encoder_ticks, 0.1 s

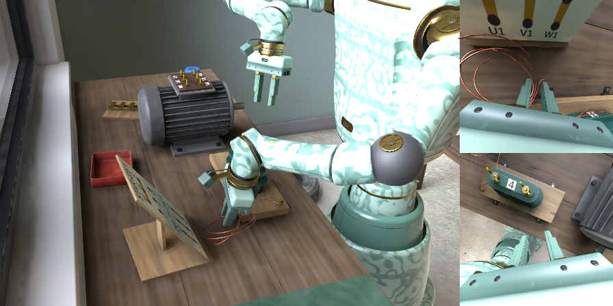R joints 96 41 -93 139 105 -98 94, 351 -104 201, 15 14 -98, 57 -82 -3, 34. L joints 67 37 -81 90 85 -73 -113, 530 147 31, 17 -24 -95, -13 -97 22, 20. Torso joints 293. Base. Camera 789 1015 716, -25 -83 -49, -96 29 0
3138,2509,989,3624,3239,934,3118,34,2810,2472,1128,3075,3017,1216,765,20,293,0,0,2048

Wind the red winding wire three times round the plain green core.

3138,2510,989,3624,3239,934,3117,34,2822,2488,1131,3100,3032,1199,777,20,293,0,0,2048
